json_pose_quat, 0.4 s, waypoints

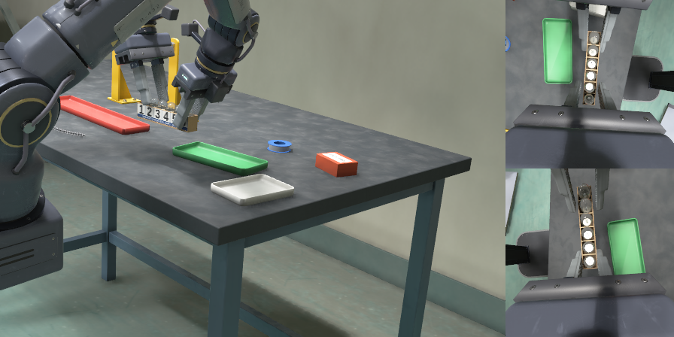R 534 -59 102, 1 47 -88, 100 -1 0, 25. L 536 30 128, 0 -37 -93, -100 2 0, 32. Camera -438 -1006 433, 75 60 -30, 64 -76 7
{"right": {"position": [0.534, -0.059, 0.102], "rotation": [0.170, -0.691, -0.682, -0.171], "gripper": 0.025}, "left": {"position": [0.536, 0.030, 0.128], "rotation": [0.134, 0.689, -0.700, 0.133], "gripper": 0.032}}

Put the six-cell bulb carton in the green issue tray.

{"right": {"position": [0.535, -0.061, 0.102], "rotation": [0.169, -0.694, -0.678, -0.173], "gripper": 0.021}, "left": {"position": [0.529, 0.037, 0.168], "rotation": [0.134, 0.689, -0.700, 0.134], "gripper": 0.038}}
